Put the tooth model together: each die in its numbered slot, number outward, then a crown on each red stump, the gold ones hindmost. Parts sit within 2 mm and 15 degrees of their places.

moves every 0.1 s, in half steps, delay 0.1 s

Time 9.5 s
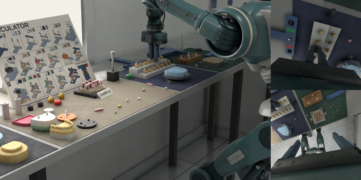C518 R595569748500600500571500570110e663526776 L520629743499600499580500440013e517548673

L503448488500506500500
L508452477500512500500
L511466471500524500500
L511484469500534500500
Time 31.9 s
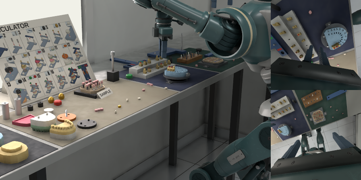C518 R595569748500600500571500570110e663527776 L528618717499600499529499404021e509544646

L474500544500462500500
L474500544500462500500
L474500544502462500500
L476500542502462500500
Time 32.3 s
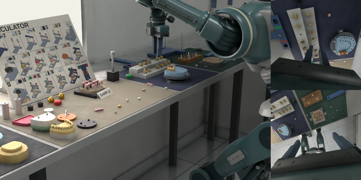C518 R595569748500600500571500570110e663527776 L522618726500600499554499416021e511544654

L476500544500460500500
L476504540500464502500
L479510534500468502500
L486526525500476500500
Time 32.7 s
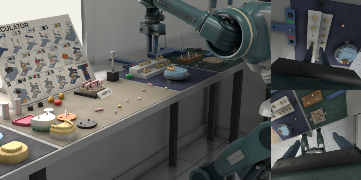C518 R595569748500600500571500570110e663527776 L517618734499600499575500433021e513545661

L491546515e502516522
L495554506
L500544502502500500500
L502530500
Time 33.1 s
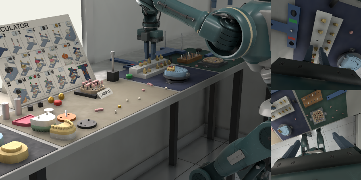C518 R595569748500600500571500570110e663526776 L516627737500600499580500440021e513548666

L500512500
hold
hold
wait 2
L500498500500500500487
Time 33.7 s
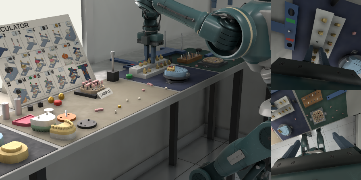C518 R595569748500600500571500570110e663526776 L516630737499600499580500440021e513550666

hold
hold
hold
L500496500
L500480500
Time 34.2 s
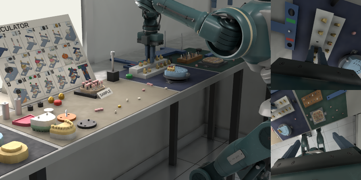C518 R595569748500600500571500570110e663526776 L516630737499600500580500440013e513550666

L500462498500500500504
L507450489500504502500
L514450479500512502500
L519466470500522500500
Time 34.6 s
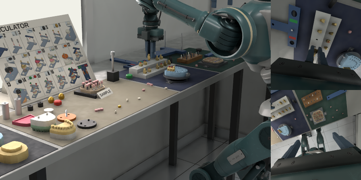C518 R595569748500600500571500570110e663526776 L516623736499600500579501439013e513547664

L521484466498532498500
L524494460498538500500
L528498456500538500500
L531498453500538500500
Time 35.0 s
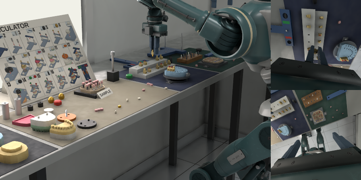C518 R595569748500600500571500570110e663527776 L521618729499600499565500424013e512544658

L529496452500538500500e496490461
L528496454498538500500
L530498455498538498500
L531498453498538498500
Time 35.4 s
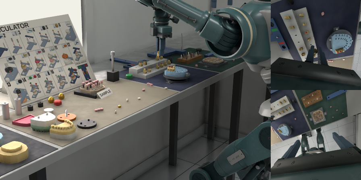C518 R595569748500600500571500570110e663527776 L527617720498600500541501409013e510542649

L529496452500538500500
L529496452500538500500
L530498455500538500500
L530498455498536500500e499498468
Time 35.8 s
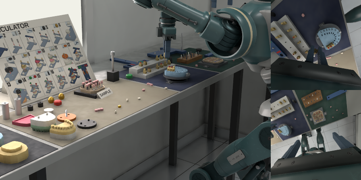C518 R595569748500600500571500570110e663527776 L533617710499600500514500401013e509543641

L531498453498538500500e499498468
L528498454498538500500e497502468
L526500456500536498500e499506470
L523510464500530498500
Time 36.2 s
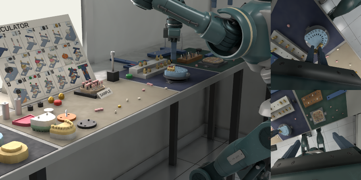C518 R595568748500600500571500570110e663526776 L540616700499600500487500401013e509543634

L519522474500522500500
L509532485
L503534494
L500524500
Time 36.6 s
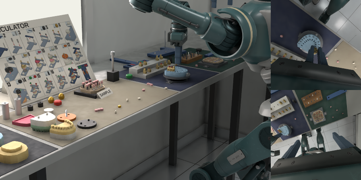C518 R595569748500600500571500570110e663526776 L543620694499600500471500404013e508545631

hold
L500500500500500500500
hold
L500500500
L498504502
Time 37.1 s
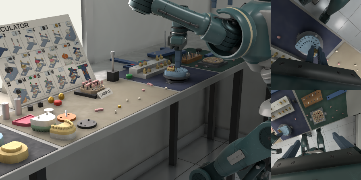C518 R595569748500600500571500570110e663526776 L543623694499600500471500404013e507547632

L496508502
L496510500500502500500
L498510500
L500510500
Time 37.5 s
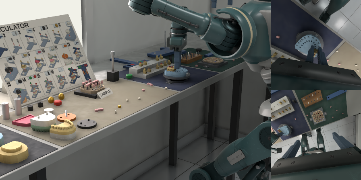C518 R595569748500600500571500570110e663526776 L543624694499600500471500404013e507547632

L500510500
L500512500
L500512500
hold
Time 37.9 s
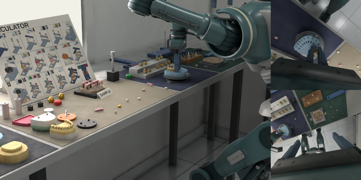C518 R595569748500600500571500570110e663526776 L543626694499600500470500405013e506548633

hold
L500504500500500500510
L500504500500500500508
hold
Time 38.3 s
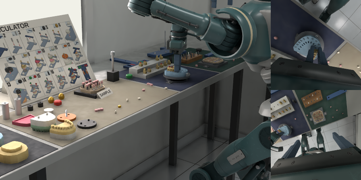C518 R595569748500600500571500570110e663526776 L543627694499600500470500405018e506549633

hold
L500496500
L500480500
L500462502500498500500
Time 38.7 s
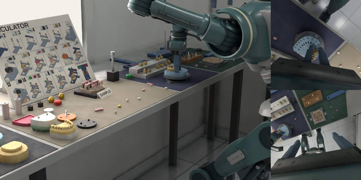C518 R595569748500600500571500570110e663526776 L543627694499600500470500405021e506549633

L499454510500492500500e510476497
L498458520500486500500e511474509
L495474534500476500500e510478525
L492492545500468500500
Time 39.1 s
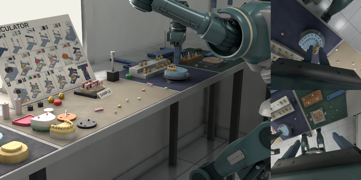C518 R595569748500600500571500570110e663526776 L542618697499600500477500403021e508545633

L489502551500462500500
L491502551500462500500
L491502551500462500500
L491502553500462500500
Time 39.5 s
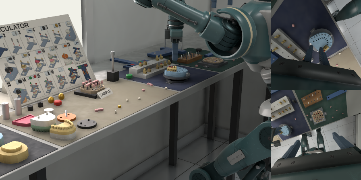C518 R595569748500600500571500570110e663526776 L540618708499600500504500400021e509542642

L491502553500462500500
L491502553502462500500
L491502551502462500500e514492542
L491502551500462500500
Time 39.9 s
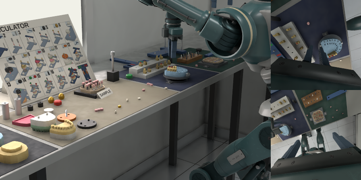C518 R595569748500600500571500570110e663526776 L538619719499600499531500405021e511542651

L491500551500462500500
L491502551502462500500
L489502551502462500500
L491502551500462500500
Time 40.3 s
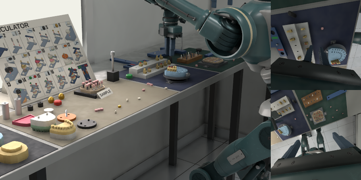C518 R595569748500600500571500570110e663526776 L536619730499600500556500417021e514541661

L491504549500462500500
L494506544500464500500
L492520537502472500500
L493538531502482502500
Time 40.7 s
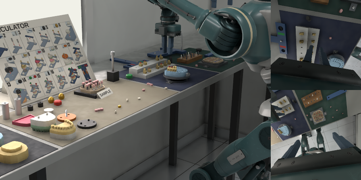C518 R595569748500600500571500570110e663526776 L535620739500600499576500435021e517543669

L496552520500490502500e506520527
L499556508e502520518
L500548500
L500536498
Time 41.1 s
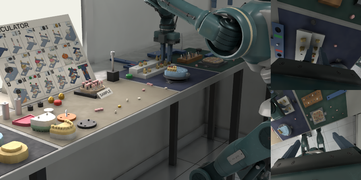C518 R595569748500600500571500570110e663526776 L534631743499600499580500440021e519547675

L500518500
L500506500
hold
L500500500
L500500500500500500487
hold
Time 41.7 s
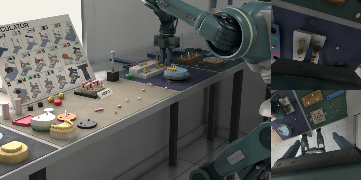C518 R595569748500600500571500570110e663527776 L534634743499600499580500440021e518549676

hold
hold
L500496500
L500480500
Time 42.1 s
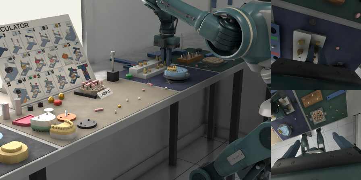C518 R595569748500600500571500570110e663527776 L534634743499600499580500440013e518549676

L500462500500500500504
L500440496
L501430492500502498500
L506442478500514498500
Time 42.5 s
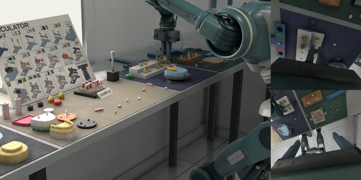C518 R595569748500600500571500570110e663527776 L534625742499600499580501440013e519546674

L510466463500524500500
L513484449500532500500e488480457
L514492441500536500500
L514496437500538500500
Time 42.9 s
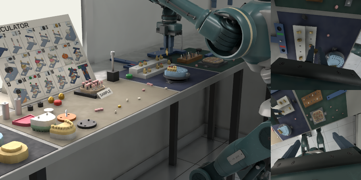C518 R595569748500600500571500570110e663527776 L536618734499600500568500426013e517541666

L514498435498538500500
L514498437498538500500
L514496437498538500500
L514496437500538500500
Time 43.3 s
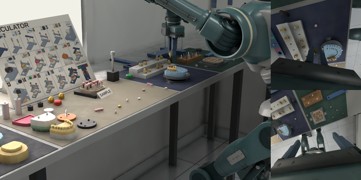C518 R595569748500600500571500570110e663527776 L539617721499600500545500411013e513540655

L514496435500538500500e489498445
L516496435498538500500e493498449
L516496437498538500500e493502449
L514498439498538500500e491508447
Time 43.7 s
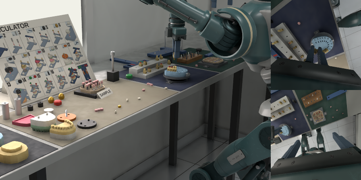C518 R595569748500600500571500570110e663527776 L543616707499600500518500402013e511540644

L514500441500536498500e493510449
L513510451500530500500
L509524465498520500500
L504534480498510500500
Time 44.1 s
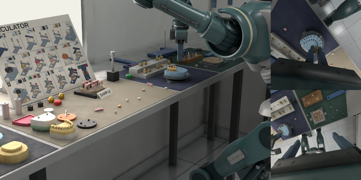C518 R595568748500600500571500570110e663526776 L545617696499600500494500400013e509542634

L501534492
L500522500
hold
hold
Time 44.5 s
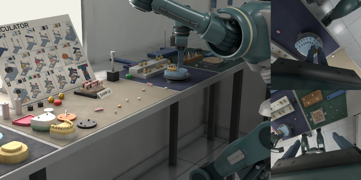C518 R595569748500600500571500570110e663526776 L546623694500600500491500400013e508545634

hold
L496504500
L494508501500500502500
L496510502
L498508500
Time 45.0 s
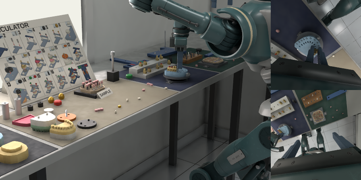C518 R595569748500600500571500570110e663526776 L545624694499600500491500400013e508545634

L500510500
L500512500
L500512500
L500510500
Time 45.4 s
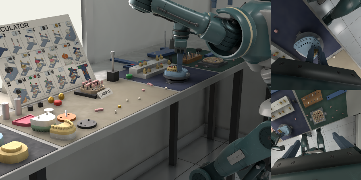C518 R595569748500600500571500570110e663526776 L545626694499600500491500400013e507546635

L500506500
hold
hold
L500502500500500500510
L500502500500500500508
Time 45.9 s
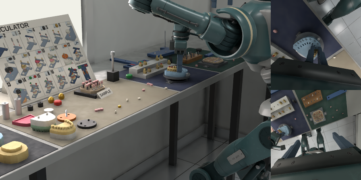C518 R595569748500600500571500570110e663526776 L545627694499600500491500400013e507547635

hold
hold
L500490500
L500472500
L497458506500496500500
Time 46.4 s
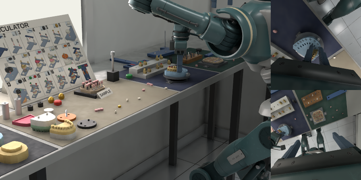C518 R595569748500600500571500570110e663526776 L545627694499600500491500400021e507546635

L496452520500490500500e510476499
L490464541500482500500e512476523
L486480565500472500500e511480549
L483496579500464500500e510488565
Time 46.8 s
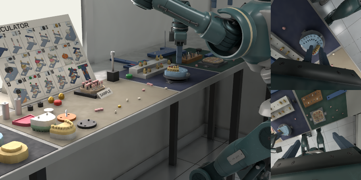C518 R595569748500600500571500570110e663527776 L544618699499600500498500400021e509542636

L480500583500460500500e510494567
L480500583502460498500e512498565
L480500583502462500500
L480502581502462500500
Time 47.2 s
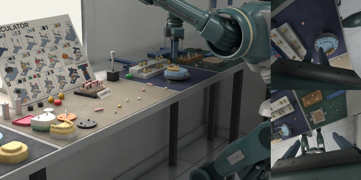C518 R595569748500600500571500570110e663526776 L540617715499600499526500403021e511541650

L482500583500462500500
L480500583500462500500
L480500583502462500500
L480500581502462500500
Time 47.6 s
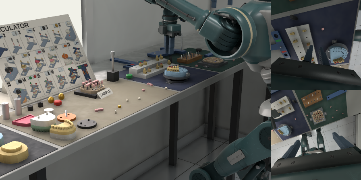C518 R595569748500600500571500570110e663526776 L536618733499600499551499414021e515542664

L482500581502462500500e532512565
L483504577502464500500
L484510567502466500500
L488524547500476500500
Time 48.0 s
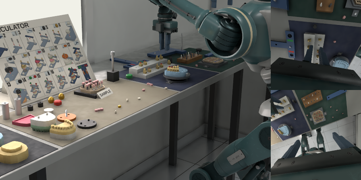C518 R595569748500600500571500570110e663527776 L532618749499600499573500431021e521545677

L494546526
L497554510
L498546502502500500500
L498528500
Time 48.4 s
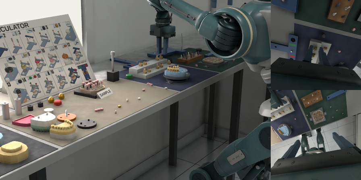C518 R595569748500600500571500570110e663527776 L530626756500600499580499439021e523552684

hold
hold
hold
L500500500500500500487
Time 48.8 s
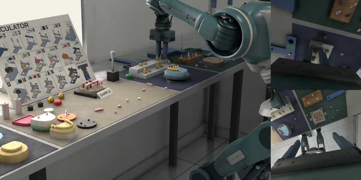C518 R595569748500600500571500570110e663527776 L530630756500600500580500440021e523553684

hold
hold
hold
L500496500
L500482500
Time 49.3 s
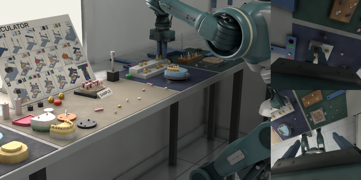C518 R595569748500600500571500570110e663527776 L530630756500600500580500440013e523553684

L502464498500500500504
L505450486500502500500
L509446469500508500500
L515462443500516500500e483458450
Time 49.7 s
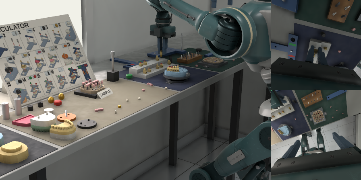C518 R595569748500600500571500570110e663527776 L530623755500600500579500439013e523550682

L522482418500526500500e476458433
L527494404498530500500e471468425
L528496398498530500500e471476421
L530496398498530500500
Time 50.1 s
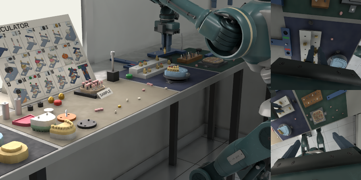C518 R595569748500600500571500570110e663527776 L535618740499600500569501427013e518542669

L530496398498530500500
L530496398498530500500
L528496398500532500500
L530496396500532500500e488496416
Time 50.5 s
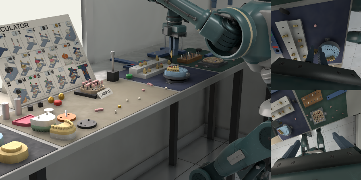C518 R595569748500600500571500570110e663527776 L541617718499600500551500414013e513539653

L527498402498530500500e491498421
L521510422498522500500e493506443
L515526449498514498500e491514469
L506534474498508498500
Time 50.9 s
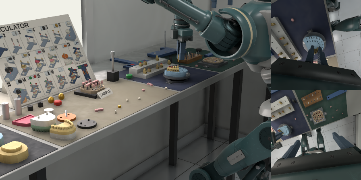C518 R595569748500600500571500570110e663527776 L547617699499600501532501405013e511539637

L501534492
L500522498
hold
hold
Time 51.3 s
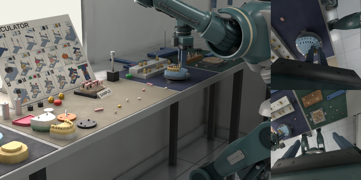C518 R595569748500600500571500570110e663526776 L548623695500600500529500404013e509541636

hold
L498502502
L496506500
L496508500
L498508500
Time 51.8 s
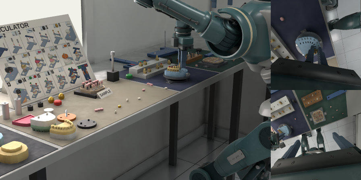C518 R595569748500600500571500570110e663526776 L547624695500600500529500404013e509542636

L500510500
L500512500
L500512500
L500510500
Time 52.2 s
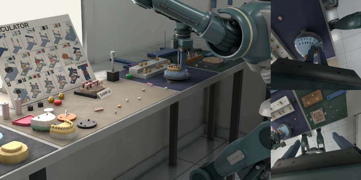C518 R595569748500600500571500570110e663526776 L547626695500600500529500404013e509543637

L500506500
hold
L500502500
hold
L500502500500500500510
L500502500500500500508
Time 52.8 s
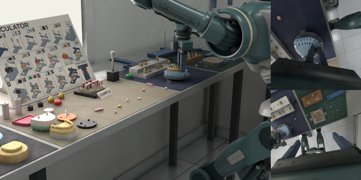C518 R595569748500600500571500570110e663526776 L547627695500600500529500404013e509543637

hold
hold
L500498500
L500482500
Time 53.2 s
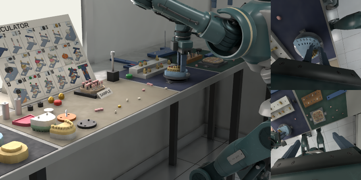C518 R595569748500600500571500570110e663526776 L547627695500600500529500404021e508543638

L498466502
L491456507500494500500
L481456514500488500500e509482489
L461474528500478500500e506488499
